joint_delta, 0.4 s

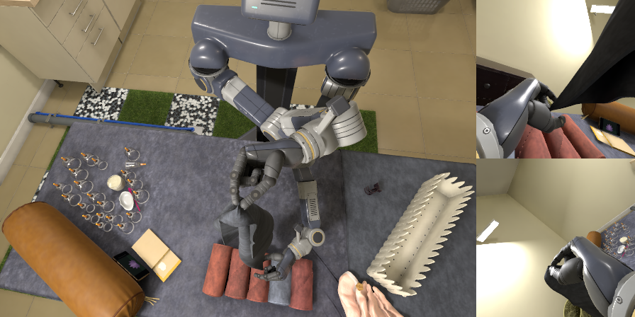R joints -54 92 9 51 -108 -93 126, 556 -19 729, 97 -26 -3, -26 -97 0, 0, tips 15 41 123, 16 56 125, 7 45 63, -10 43 56, -22 42 51. L joints -23 37 55 43 74 -61 -57, 655 21 152, 24 -93 -27, -89 -9 -46, 20, tips 15 -22 125, 15 -71 126, 6 -43 74, -10 -40 66, -22 -39 60. Torso joints 479. Camera 653 18 1135, -38 -13 -92, -16 99 -7

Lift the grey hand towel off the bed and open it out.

Rt501511496i502489496m500500501r500500500l500500500 L500500500500500500500488t500491500i500509500m500500500l500500500
